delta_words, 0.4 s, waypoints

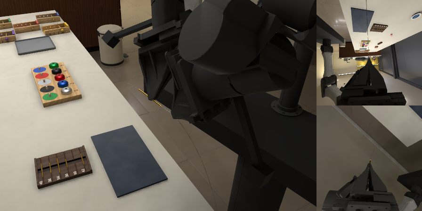R -11 251 419, 6 68 -73, 60 57 57, 2. L 28 262 372, -57 53 63, -74 1 -67, 0. Camera 545, 0 55 84, 100 0 0

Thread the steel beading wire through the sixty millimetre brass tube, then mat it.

R close 2 L right 0 tipaway 0 open 26
